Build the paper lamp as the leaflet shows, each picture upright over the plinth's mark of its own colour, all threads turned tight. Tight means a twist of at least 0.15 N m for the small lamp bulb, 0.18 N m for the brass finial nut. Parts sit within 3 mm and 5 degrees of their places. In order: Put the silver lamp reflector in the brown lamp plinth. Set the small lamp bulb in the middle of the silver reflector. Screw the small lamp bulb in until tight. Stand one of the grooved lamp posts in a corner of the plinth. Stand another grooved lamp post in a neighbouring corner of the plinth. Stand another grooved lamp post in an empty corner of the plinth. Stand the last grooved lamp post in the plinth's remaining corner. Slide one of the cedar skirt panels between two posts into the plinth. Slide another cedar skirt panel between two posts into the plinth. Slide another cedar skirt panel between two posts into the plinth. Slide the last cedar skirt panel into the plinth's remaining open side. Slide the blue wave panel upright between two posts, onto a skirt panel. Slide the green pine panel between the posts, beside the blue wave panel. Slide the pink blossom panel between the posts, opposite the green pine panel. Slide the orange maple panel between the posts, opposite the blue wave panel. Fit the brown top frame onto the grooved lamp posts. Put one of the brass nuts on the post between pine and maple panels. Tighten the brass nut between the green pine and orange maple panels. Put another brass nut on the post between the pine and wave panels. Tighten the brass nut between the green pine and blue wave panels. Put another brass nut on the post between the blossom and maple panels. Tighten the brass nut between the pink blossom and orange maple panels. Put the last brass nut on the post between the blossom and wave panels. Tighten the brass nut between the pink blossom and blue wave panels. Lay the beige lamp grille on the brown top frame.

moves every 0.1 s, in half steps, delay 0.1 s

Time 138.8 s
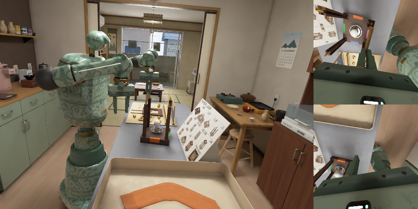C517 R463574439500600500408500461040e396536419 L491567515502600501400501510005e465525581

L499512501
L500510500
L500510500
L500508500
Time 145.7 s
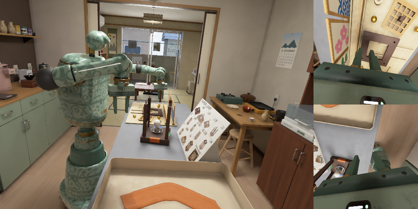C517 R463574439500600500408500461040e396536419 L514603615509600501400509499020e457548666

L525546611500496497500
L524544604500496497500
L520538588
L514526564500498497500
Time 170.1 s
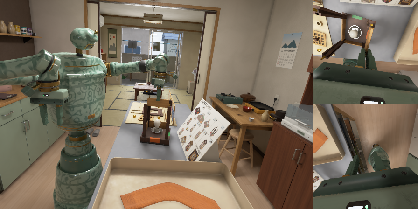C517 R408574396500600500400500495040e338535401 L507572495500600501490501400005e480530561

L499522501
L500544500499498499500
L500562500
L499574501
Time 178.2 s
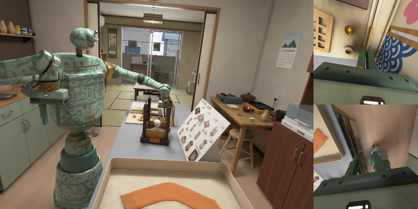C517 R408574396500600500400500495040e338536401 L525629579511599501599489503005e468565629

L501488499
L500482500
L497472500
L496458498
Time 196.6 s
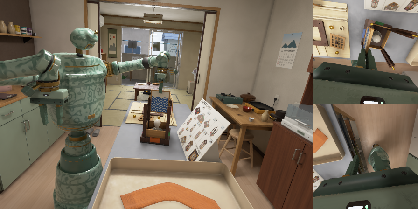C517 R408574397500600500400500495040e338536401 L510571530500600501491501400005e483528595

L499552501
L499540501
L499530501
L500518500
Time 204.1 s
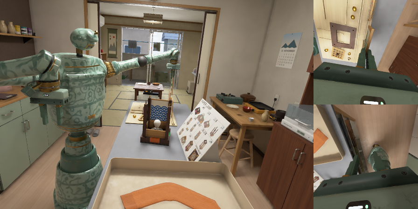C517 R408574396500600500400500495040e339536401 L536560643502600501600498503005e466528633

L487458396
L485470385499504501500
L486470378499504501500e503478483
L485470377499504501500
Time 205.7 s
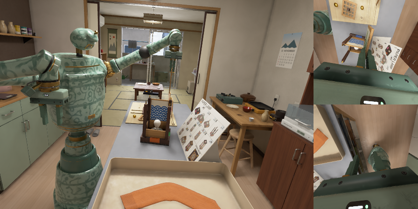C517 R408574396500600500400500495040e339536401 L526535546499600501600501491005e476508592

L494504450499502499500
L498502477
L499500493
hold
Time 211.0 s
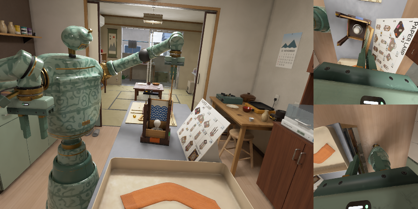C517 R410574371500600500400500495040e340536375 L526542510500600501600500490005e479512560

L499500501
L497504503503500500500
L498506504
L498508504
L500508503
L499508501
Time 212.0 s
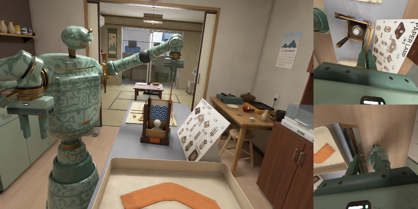C517 R410574371500600500400500495040e340536375 L526546511500600502600500490005e480514561

L500504500
hold
hold
hold
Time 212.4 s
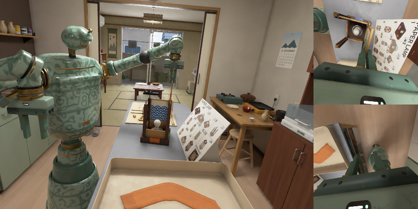C517 R410574371500600500400500495040e340536375 L526547511500600502600500490005e480515561

L499508501
L499520501
L499536501
L499548501
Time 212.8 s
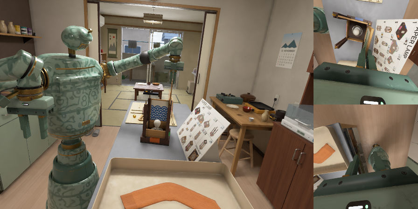C517 R410574371500600500400500495040e340536375 L526550511501600502600500490005e480516562

L499558501
L500564500
L500564500
L500564500
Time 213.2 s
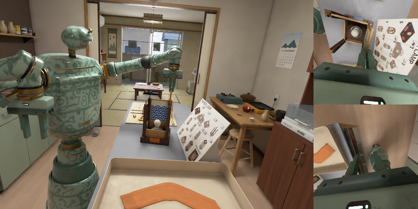C517 R410574371500600500400500495040e340536375 L526563511501600502600500490005e483524566

L499566501
L499564501
L499560501
L500552500
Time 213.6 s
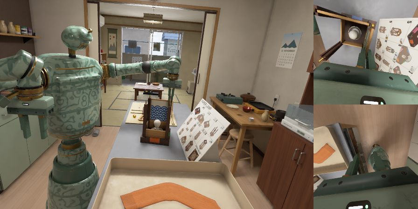C517 R410574371500600500400500495040e340536375 L526576511500600502600500490005e484532568

L499540499
L499530501
L499518501
L499510501500498500500
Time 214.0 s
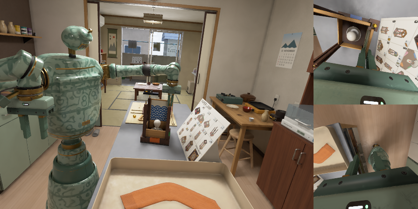C517 R410574371500600500400500495040e340536375 L526584511501600502599500490005e485538569

hold
hold
hold
L500500500
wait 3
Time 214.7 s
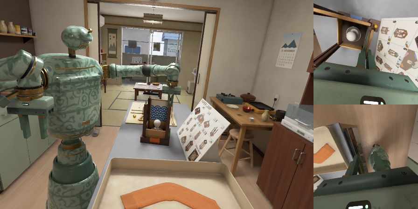C517 R410574371500600500400500494040e340536375 L526585511501600502600500491005e485538570

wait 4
L500500500500500500515
hold
hold
L499498501
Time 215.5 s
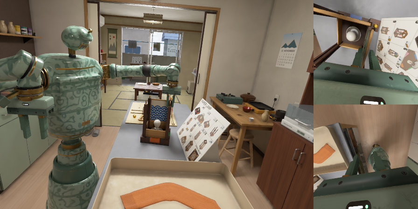C517 R410574371500600500400500495040e340536375 L526585511500600502600500491020e485538569

hold
L499496501
L500490503
L501470507
L501450518500500500503
L503438544
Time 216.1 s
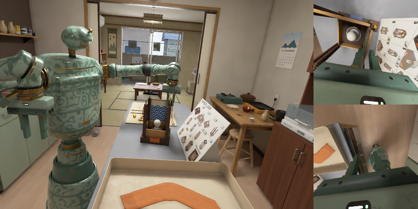C517 R410574371500600500400500495040e340536375 L526582511500600502600500491020e485537570

L507440571499498499500
L510458598499496499500
L513482615500496500500
L514506622500496500500
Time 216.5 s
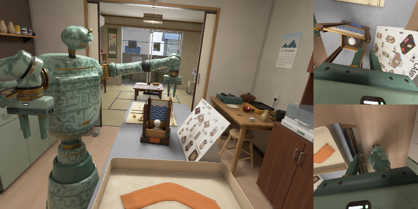C517 R410574371500600500400500494040e340536375 L527571525501600501600499492023e482531579

L514520625500494500500
L512532623501494499500
L514534622501496499500
L512534621500496500500
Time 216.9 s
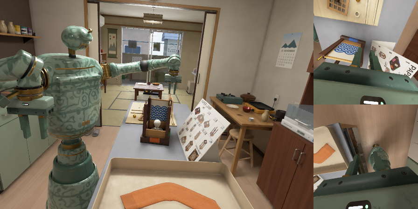C517 R410574371500600500400500495040e340536375 L530574551502600501600498496023e475534596

L515534623500494500500
L514534622499494499500
L514534619
L512534621501496499500
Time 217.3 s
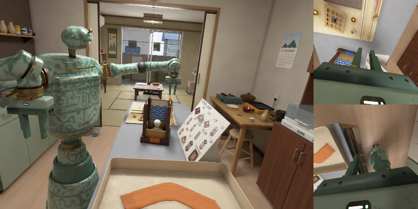C517 R410574371500600500400500495040e340536375 L533582576502600500600498499023e468538608

L514534619501494499500
L514532616500494497500
L513528604
L509522579501496499500
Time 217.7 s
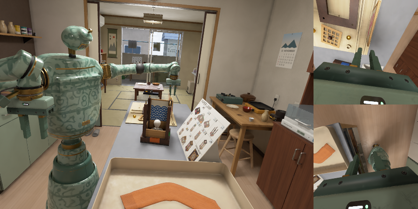C517 R410574371500600500400500495040e340536375 L536589601502600500600498502023e463541614

L507514551
L505506523
hold
L500498500
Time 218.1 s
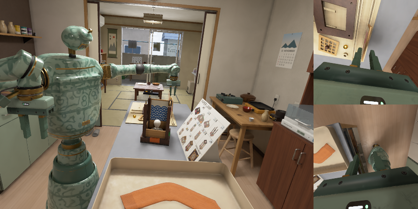C517 R410574371500600500400500495040e340536375 L537593613502600500600498504023e463542614

hold
L500502500
L499514499
L499528499
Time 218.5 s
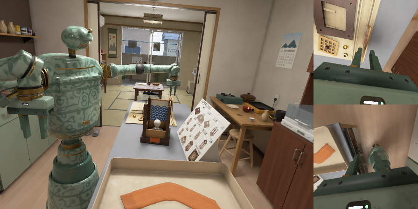C517 R410574371500600500400500495040e340536375 L537593614502600501600498504023e463542614

L500542500
L500548500500502503500
L500540500
L500526500500500500500
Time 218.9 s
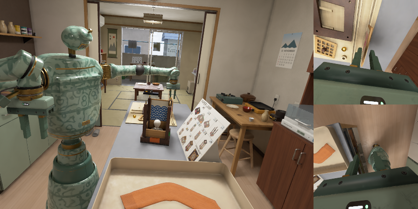C517 R410574371500600500400500494040e340536375 L537601613501600501600499503023e464544613

L499512501
hold
hold
L500498500500500500477
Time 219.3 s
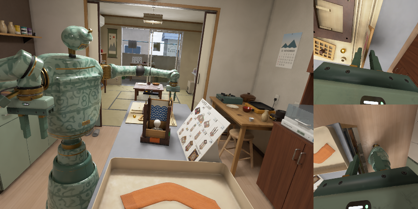C517 R410574371500600500400500494040e340536375 L537604613501600501600499503023e464546613

hold
hold
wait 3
L499496501
L497490500
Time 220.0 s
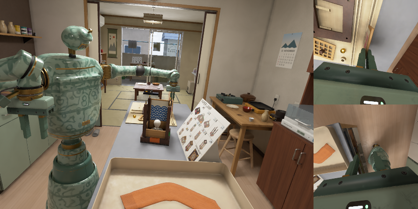C517 R410574371500600500400500495040e340536375 L537604613501600501600499503005e464546613

L496476498
L494464494
L486448477500502500500
L479434457
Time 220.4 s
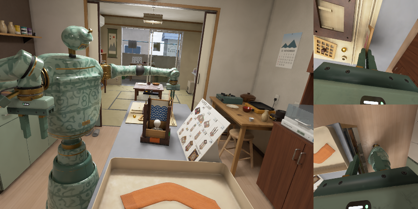C517 R410574371500600500400500495040e340536375 L537600613502600501600498503005e463544614

L468426437500502500500
L460422420500504503500
L456420410500504503500
L456422410500504503500
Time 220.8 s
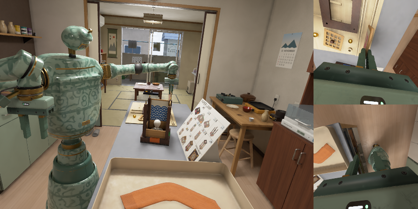C517 R410574371500600500400500495040e340536375 L531585601502600501600498502005e460542617

Re501500501 L456422410499504501500e507474490
L456420410499504501500e513468482
L454420408500504503500
L454420408500504503500
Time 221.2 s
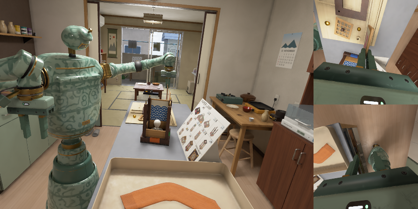C517 R410574371500600500400500494040e340536375 L523569582502600501600498499005e461537616

L456420407500504503500e516444468
L456422410499504501500e515434464
L454418408499504501500e514430457
L453422407499504501500e515438452
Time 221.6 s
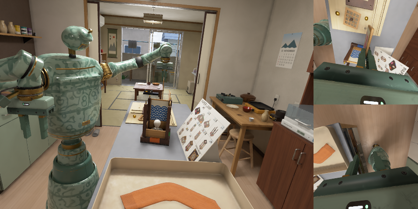C517 R410574371500600500400500495040e340536375 L514553563502600501600498497005e465526609

L453434404499504501500e516442447
L452444400499504501500
L449460394499504501500
L448472390499504501500
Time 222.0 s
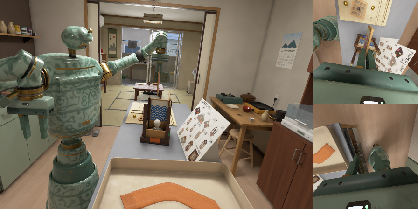C517 R410574371500600500400500495040e340536375 L504539543501600500600499494005e468514598

L449490391499504501500
L453502401499504501500
L464510427499504501500
L476512451
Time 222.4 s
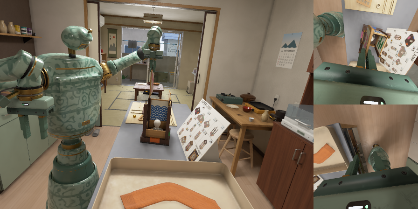C517 R410574371500600500400500495040e340536375 L494536521501600500600499492005e473511584

L488508476
hold
hold
hold
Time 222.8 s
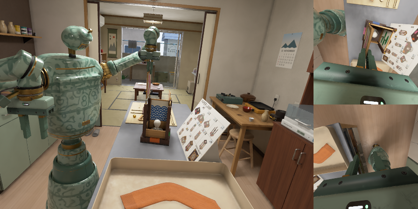C517 R410574371500600500400500494040e340536375 L491537514501600500600499490005e475512579

L500502500
L500506500
L501508499500502500500
L501510499
L501510499
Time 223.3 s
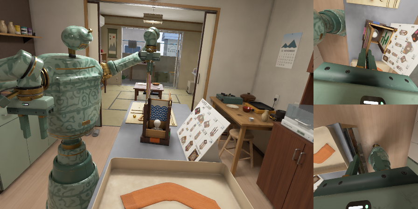C517 R410574371500600500400500495040e340536375 L491539514501600500599499490005e476512579

L500510500
L499510501
L499512501
L500512500
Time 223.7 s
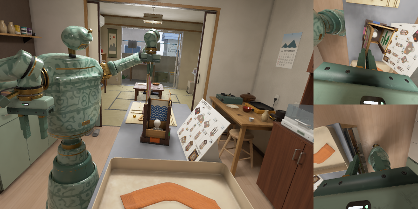C517 R410574371500600500400500495040e340536375 L491541514500600500599499490005e477514580

L500510500
L499510501
L499512501
L499512501
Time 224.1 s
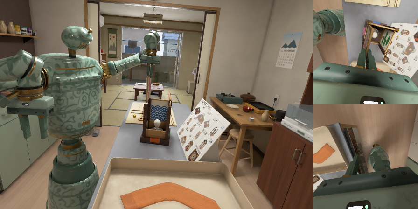C517 R410574371500600500400500495040e340536375 L491543514501600500599499490005e477516580

L500510500
L500510500
L499510501
L499506501
